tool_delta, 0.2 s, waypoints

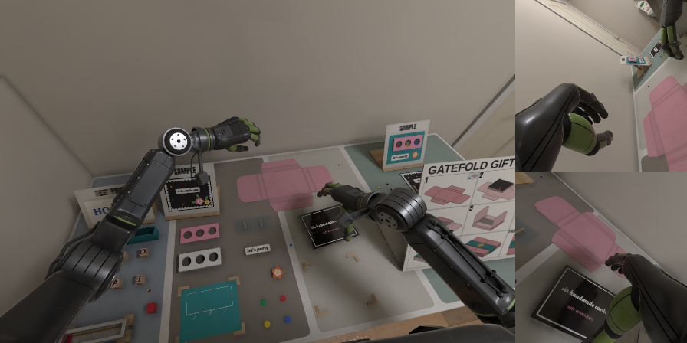R 213 555 313, -6 100 0, -28 -2 96, 96, tips 15 -25 116, 21 118 117, 4 119 118, -13 119 114, -28 116 94. L -22 444 484, 40 77 49, -83 54 -17, 20, tips 15 -30 124, 21 -64 125, 4 -65 125, -12 -65 121, -27 -67 109. Base. Head -7 49. Camera 1424, 0 76 65, 100 0 0

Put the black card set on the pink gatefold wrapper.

R500499516500500500500t500500500i500500500m500501500r500500500l500500500 L500500500500500500501t500501500i500500500m500500500r500500500l500500500 B500500500
